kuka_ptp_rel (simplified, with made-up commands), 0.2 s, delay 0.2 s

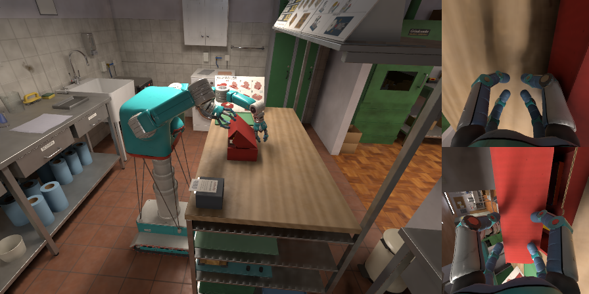R joints 124 25 -93 117 60 -88 -11, 444 21 175, 84 1 -54, -38 71 -59, 68, tips 0 -41 123, 41 0 123, 0 40 123, -41 0 123. L joints 92 23 -77 50 -97 78 -87, 640 87 35, 24 0 -97, -67 -72 -17, 30, tips 0 22 123, 22 0 123, 0 -22 123, -22 0 123. Torso joints 374. Base. Camera 479 -1111 688, -7 85 -52, 100 10 3

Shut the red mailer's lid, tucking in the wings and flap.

R: PTP_REL {A1 -1.59, A2 -1.47, A3 -2.70, A4 -1.11, A5 -4.15, A6 -0.03, A7 1.61}
R: GRIP(70.0)
L: PTP_REL {A1 -0.01, A2 -0.19, A3 0.01, A4 -0.43, A5 0.04, A6 -0.02, A7 -0.25}
L: GRIP(30.7)
L: SET_thumb({thumb_x 0.0, thumb_y 0.9, thumb_z -0.1})
